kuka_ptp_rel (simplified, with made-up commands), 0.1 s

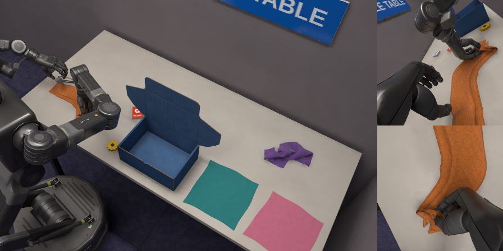R joints 73 0 -88 80 78 -101 31, 335 37 835, -50 -61 -61, 40 47 -79, 0, tips 16 44 122, 21 58 125, 4 56 124, -13 53 121, -28 55 109. L joints 11 92 -31 122 131 -23 -63, 368 268 908, 20 -29 -94, -53 77 -35, 50, tips 15 -14 125, 21 -79 125, 4 -80 125, -12 -80 122, -27 -82 109. Torso joints 284. Base. Camera -155 -1068 2297, 45 39 -81, 69 -72 4

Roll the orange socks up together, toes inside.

R: PTP_REL {A1 0.02, A2 -0.02, A3 0.03, A4 0.05, A5 0.02, A6 -0.05, A7 0.06}
R: GRIP(5.4)
R: SET_thumb({thumb_x -0.5, thumb_y -7.3, thumb_z 1.7})
R: SET_index({index_x 0.2, index_y 4.7, index_z 0.7})
R: SET_middle({middle_x 0.4, middle_y 3.0, middle_z 0.5})
R: SET_ring({ring_x 0.0, ring_y 3.7, ring_z 0.0})
R: SET_little({little_x 0.0, little_y 2.6, little_z 0.0})
L: PTP_REL {A1 0.01, A2 0.01, A3 -0.01, A4 0.00, A5 0.05, A6 0.00, A7 -0.04}
L: GRIP(50.5)
